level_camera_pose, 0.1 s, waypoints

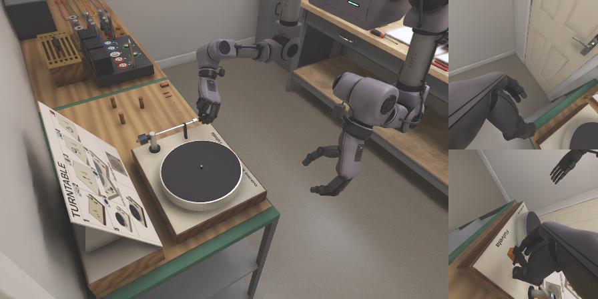R -50 695 829, -39 88 -26, 49 -3 -87, 32, tips 15 23 124, 23 70 125, 5 71 125, -11 40 62, -27 39 55. L 236 556 455, -59 78 19, -28 -43 86, 52, tips 15 -13 124, 24 -81 125, 5 -81 125, -14 -81 122, -35 -80 110. Base. Camera 1697, 3 72 69, 100 -4 0
R488674457461588474549497413032t500500500i500500500m500500500r500500500l500500500 L559639364441578519472457586052t500500500i500500500m500500500r500500500l500500500 B500500500

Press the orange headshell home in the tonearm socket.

Rt499500500m500499500r500500504l500499504 Li500499500r500499500
